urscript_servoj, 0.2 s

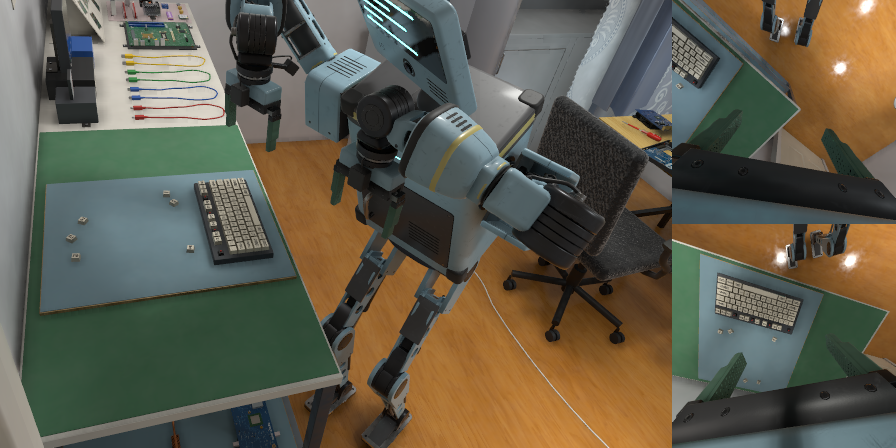R joints 12 134 36 123 137 -82 48, 345 -265 329, 0 0 -100, 0 100 0, 110. L joints 141 23 -84 109 -60 97 -91, 366 50 323, 0 0 -100, 0 100 0, 110. Torso joints 442. Base. Camera 1050 450 925, -65 -43 -63, -64 75 16
servoj([0.2092, 2.3387, 0.6327, 2.1450, 2.3863, -1.4275, 0.8380]) # right
rq_move(0) # right
servoj([2.4578, 0.3996, -1.4633, 1.8950, -1.0408, 1.6938, -1.5867]) # left
rq_move(0) # left
set_torso([0.442])
set_base([0.000, 0.000, 0.0000])

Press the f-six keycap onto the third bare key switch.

servoj([0.2220, 2.3328, 0.6332, 2.1568, 2.3878, -1.4288, 0.8449]) # right
servoj([2.4630, 0.4013, -1.4598, 1.9064, -1.0366, 1.6922, -1.5766]) # left
set_base([0.011, -0.002, 0.0133])
